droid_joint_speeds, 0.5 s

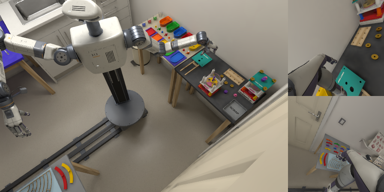R joints 41 123 -41 119 109 -46 8, 390 -487 405, 0 0 -100, 100 0 0, 96, tips 15 -12 123, 21 106 124, 4 106 125, -13 107 122, -28 104 102. L joints -18 29 79 91 10 -80 12, 89 795 135, -12 1 -99, -9 -100 0, 94, tips 15 9 124, 23 -98 127, 6 -102 125, -10 -40 66, -21 -39 59. Torso joints 790. Base. Camera 891 60 1276, -46 9 -88, 30 95 -6

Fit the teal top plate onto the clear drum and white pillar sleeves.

[0.00, 0.00, 0.00, 0.00, 0.00, 0.00, 0.00, 0.00, 0.000, 0.000, 0.000, 0.000, 0.000, 0.000, 0.000, 0.000, 0.000, 0.000, 0.000, 0.000, 0.000, 0.000, 0.000, 0.14, -0.01, 0.05, -0.35, -0.44, 0.13, 0.49, 0.03, 0.000, 0.000, 0.000, 0.000, 0.000, 0.000, 0.000, 0.000, 0.000, 0.000, 0.000, 0.000, 0.000, 0.000, 0.000, 0.000, 0.000, 0.000, 0.000]
